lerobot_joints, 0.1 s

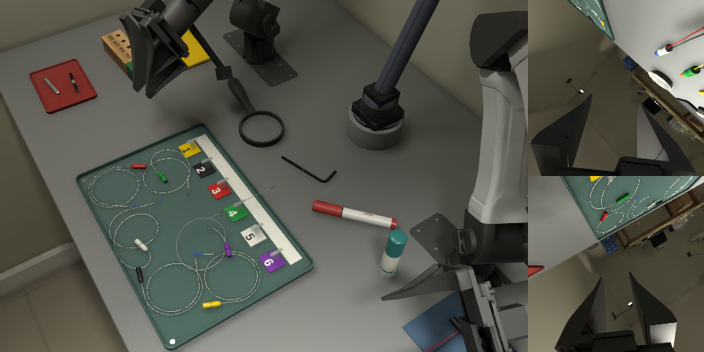R joints 20 -40 155 -3 94 23, 349 -188 128, 89 26 -37, -13 93 33, 42. L joints -60 -34 153 30 13 -26, 274 350 127, 91 -38 -19, 23 82 -52, 75. Camera 554 488 733, -34 -53 -77, -84 54 1
{"right_j1.pos": 20.2, "right_j2.pos": -40.0, "right_j3.pos": 155.1, "right_j4.pos": -3.1, "right_j5.pos": 93.9, "right_j6.pos": 22.7, "right_grip.pos": 56, "left_j1.pos": -60.4, "left_j2.pos": -34.5, "left_j3.pos": 152.8, "left_j4.pos": 30.0, "left_j5.pos": 13.0, "left_j6.pos": -25.7, "left_grip.pos": 100}

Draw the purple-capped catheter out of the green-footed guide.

{"right_j1.pos": 27.4, "right_j2.pos": -34.3, "right_j3.pos": 150.4, "right_j4.pos": 1.4, "right_j5.pos": 96.1, "right_j6.pos": 30.7, "right_grip.pos": 47, "left_j1.pos": -60.4, "left_j2.pos": -34.5, "left_j3.pos": 152.8, "left_j4.pos": 30.0, "left_j5.pos": 13.0, "left_j6.pos": -25.7, "left_grip.pos": 100}
